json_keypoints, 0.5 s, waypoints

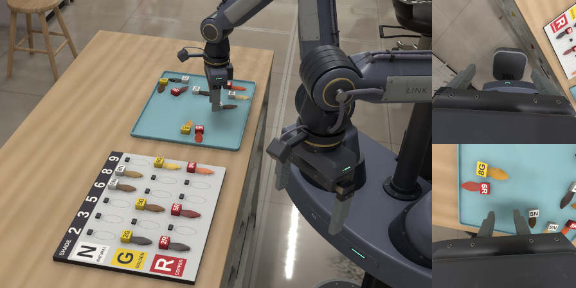R 151 -507 913, 1 1 -100, -47 -88 -1, 36. L 432 109 1153, 0 0 -100, 0 -100 0, 110. Camera 952 540 1748, -49 -63 -59, -80 59 3
{"right": {"points": [150.2, -508.2, 1032.6, 164.0, -482.7, 912.8, 137.7, -532.3, 912.4]}, "left": {"points": [431.9, 108.8, 1273.3, 431.8, 43.9, 1153.2, 431.8, 173.9, 1153.3]}}

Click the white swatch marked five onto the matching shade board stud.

{"right": {"points": [92.4, -559.7, 1017.4, 104.3, -534.5, 897.4, 81.0, -585.6, 897.5]}, "left": {"points": [432.5, 108.4, 1273.1, 432.2, 43.5, 1153.0, 432.2, 173.5, 1153.1]}}
